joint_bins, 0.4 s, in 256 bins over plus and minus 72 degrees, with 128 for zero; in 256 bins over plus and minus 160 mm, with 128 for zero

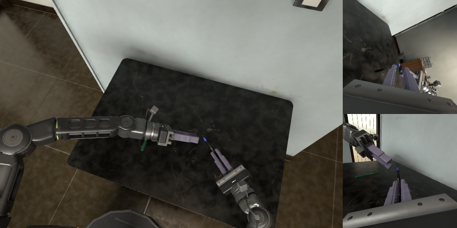R joints 94 102 96 99 124 -50 -88, 586 -310 124, 68 70 -22, 72 -59 35, 9. L joints 20 76 52 86 10 14 138, 608 -215 155, 24 -92 -30, -49 -39 78, 23. Torso joints 519. Camera 297 -273 1010, 40 18 -90, 33 -94 -4

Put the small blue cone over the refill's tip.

111 130 132 108 133 108 101 0 121 132 122 93 116 178 129 53 128
